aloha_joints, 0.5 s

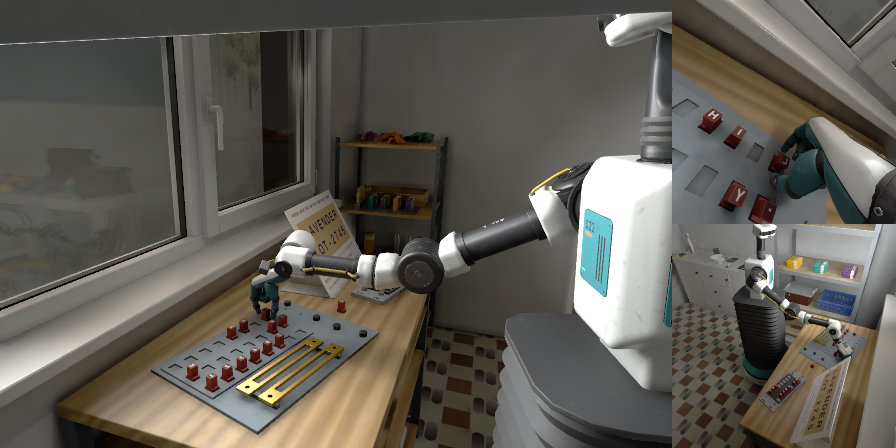R joints 58 10 37 -7 -56 22, 703 -383 34, 0 0 -100, 89 -45 0, 21, tips 15 22 125, 15 72 126, 6 44 74, -10 40 66, -21 39 59. Torso joints 287. Base. Camera 378 619 544, 13 -96 -25, -99 -14 2
[1.013, 0.182, 0.643, -0.122, -0.974, 0.387, 0.22, 0.015, 0.022, 0.125, 0.015, 0.072, 0.126, 0.006, 0.044, 0.074, -0.010, 0.040, 0.066, -0.021, 0.039, 0.059, 0.287, 0.000, 0.000, 0.000]

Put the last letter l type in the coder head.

[1.012, 0.182, 0.644, -0.121, -0.975, 0.387, 0.05, 0.015, 0.032, 0.124, 0.016, 0.058, 0.126, 0.006, 0.043, 0.074, -0.010, 0.040, 0.066, -0.021, 0.039, 0.059, 0.287, 0.000, 0.000, 0.000]
